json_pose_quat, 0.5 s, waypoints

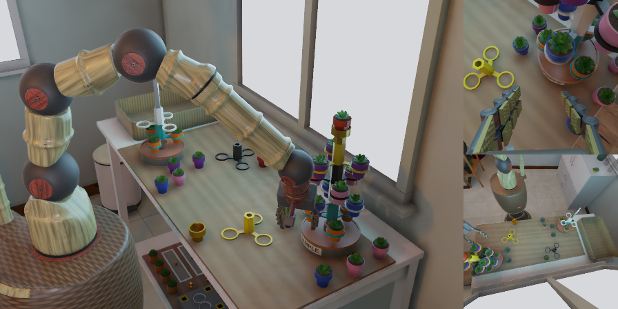R 463 -438 164, 42 18 -89, 37 -93 -1, 68. Base. Camera -475 -963 992, 68 54 -50, 62 -79 -2
{"arm": {"position": [0.463, -0.438, 0.164], "rotation": [0.051, -0.955, -0.180, -0.229], "gripper": 0.068}, "base": [0.000, 0.000, 0.000]}

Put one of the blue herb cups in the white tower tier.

{"arm": {"position": [0.434, -0.538, 0.110], "rotation": [0.047, -0.957, -0.181, -0.221]}}
